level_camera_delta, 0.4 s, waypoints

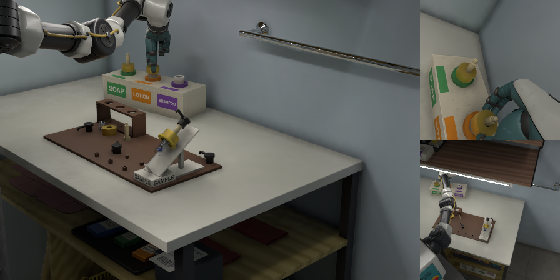R -172 541 2082, 0 100 -1, -13 1 99, 32, tips 15 21 125, 24 69 126, 7 69 125, -10 43 56, -22 42 50. Base. Camera 1469, 0 35 94, 100 0 0

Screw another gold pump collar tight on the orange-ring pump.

R500507500502499500485t502513497i499494499m500496499r500499500l501499501 B500500500
